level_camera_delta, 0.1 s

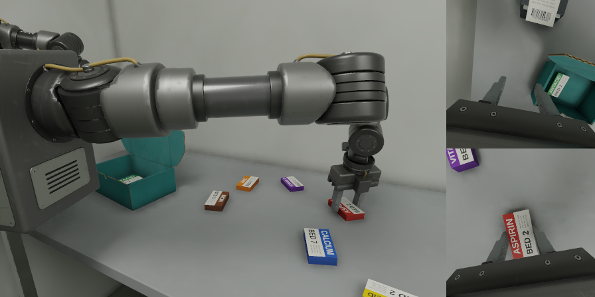R 310 385 698, -4 97 24, 99 0 17, 49. L -470 229 1022, 6 99 11, 85 1 -52, 60. Base. Camera 403, -1 29 96, 100 4 0

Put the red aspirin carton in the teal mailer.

R498471502501500500498 L500500500 B500500500
